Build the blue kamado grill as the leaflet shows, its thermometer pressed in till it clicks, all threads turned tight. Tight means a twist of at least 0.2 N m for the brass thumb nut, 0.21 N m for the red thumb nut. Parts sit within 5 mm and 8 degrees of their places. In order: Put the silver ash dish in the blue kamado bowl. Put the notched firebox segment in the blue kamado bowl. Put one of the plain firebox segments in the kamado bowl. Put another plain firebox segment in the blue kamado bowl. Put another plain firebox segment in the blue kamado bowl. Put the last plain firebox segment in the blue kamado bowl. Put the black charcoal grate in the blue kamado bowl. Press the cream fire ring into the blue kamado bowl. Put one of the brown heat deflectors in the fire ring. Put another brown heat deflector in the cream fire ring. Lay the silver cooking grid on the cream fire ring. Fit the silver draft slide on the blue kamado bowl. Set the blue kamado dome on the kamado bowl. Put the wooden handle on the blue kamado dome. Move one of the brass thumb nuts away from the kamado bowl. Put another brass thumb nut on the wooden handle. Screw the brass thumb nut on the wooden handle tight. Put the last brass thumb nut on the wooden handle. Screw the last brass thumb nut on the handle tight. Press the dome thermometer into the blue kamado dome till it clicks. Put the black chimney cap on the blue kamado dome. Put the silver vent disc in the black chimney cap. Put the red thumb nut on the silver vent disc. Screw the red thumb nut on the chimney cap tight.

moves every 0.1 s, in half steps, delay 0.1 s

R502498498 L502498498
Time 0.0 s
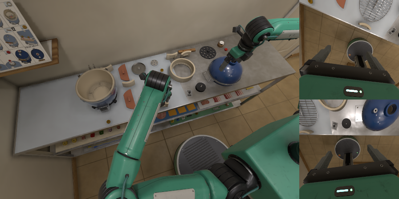C566 R603652369500600500589500546110e694609381 L506659316500600500588499547110e476618228

B501502500
B505508500
B509517500
R496500500 B514525501
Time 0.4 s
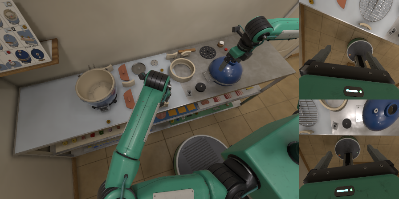C566 R601652369500600500589500546110e692609381 L504659316500600500588500547110e474618228

B518533501
B522540502
B526546501
B529551502
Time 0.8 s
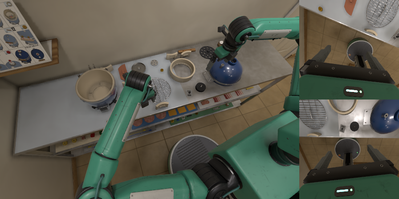C566 R583652370500600499588500547110e677610381 L486659316500600500588500548110e459618228

B531555502
B532559502
B533561502
B534561502
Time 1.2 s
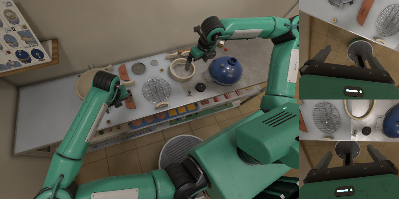C566 R558652370500600499588500547110e649609382 L462659316500600500588500548110e432618227

L502498498 B534560502
B533559502
B531556502
B529552501
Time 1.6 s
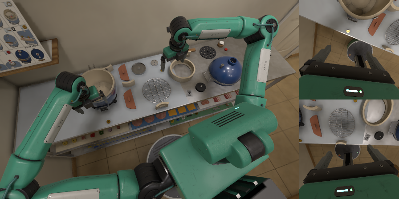C566 R524652370501600500588500548110e619609383 L427659315501600500587499549110e403618226

B526547501
B523542501
B519535501
B515527501
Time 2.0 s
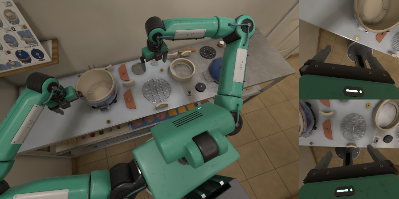C566 R501652370501600500588500548110e595609383 L405659314501600500587499549110e379618226

B510518501
B506510501
hold
hold
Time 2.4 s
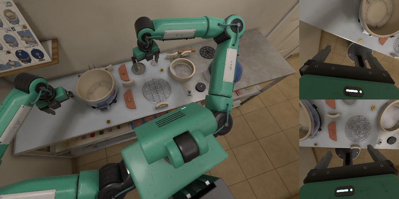C566 R493652370501600500588500548110e585609383 L397659314501600500587499549110e369618226

hold
hold
hold
R496518506500500500460
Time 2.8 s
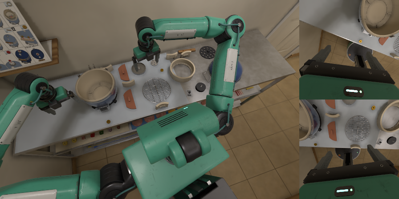C566 R493652370500600500588500548110e584609383 L397659314500600500587499549110e369618226

R494538520500500500460
R485558548500502500460
R475572572500502502464
R473574572e478538518
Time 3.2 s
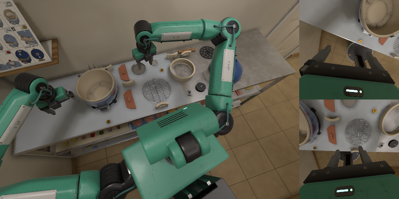C566 R490661377501600499588500548047e583614386 L397659314500600501587499549110e369618226

R479570564
R483570560502502500500
R481576564
R479580568
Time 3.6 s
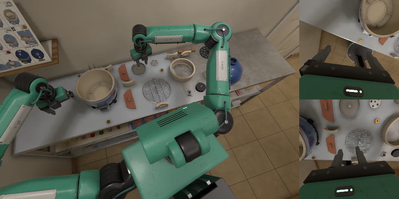C566 R485678392501600499588500547040e579622389 L397659314500600501587499549110e369618226

R479582568
R479582568e468540510
R479580568502502502500
R479580568
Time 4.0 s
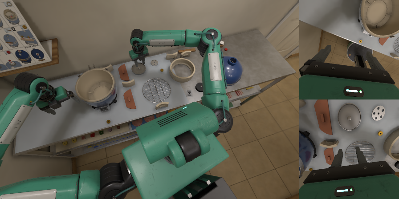C566 R481694405501600499588500547040e573631392 L397659314500600500587499549110e369618226

R481582566
R479582566
R479576564
R485558550502502500500
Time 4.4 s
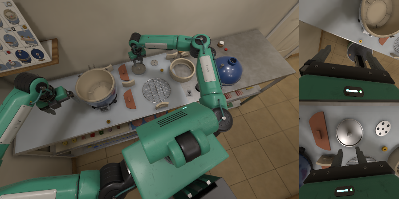C566 R476711419500600500589500546040e565642394 L397659314500600500587499549110e369618225

R492536530
R498514514
R500502504500500502500
hold
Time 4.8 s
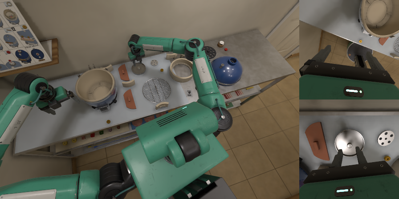C566 R474721427501600500589499545040e559648394 L397659314500600500587499549110e369618225

hold
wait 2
R504496498
R504494496
R504496498
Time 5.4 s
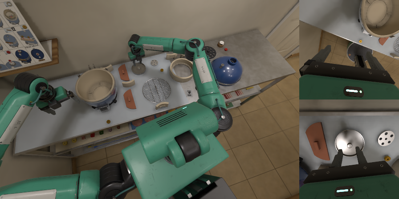C566 R474721427500600500589500545040e559648394 L397659314500600500587499549110e369618225

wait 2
R502498498
R502508498
R504528498
R506548498
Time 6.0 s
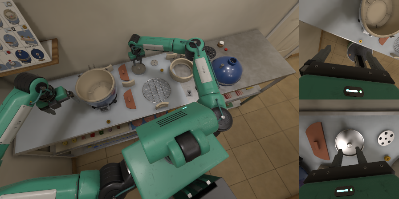C566 R474721427500600500589500545040e559648394 L397659314500600500587499549110e369618225

R506558498
R504550498
R502532498e490512500
R502514498
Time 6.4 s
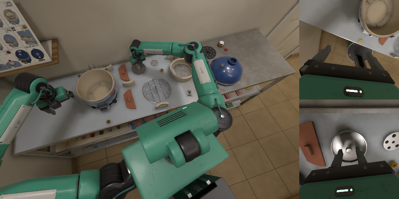C566 R474732427500600500589500545040e559654394 L397659314500600500587499549110e369618225

R502504498
hold
hold
hold
R502498500500500500460
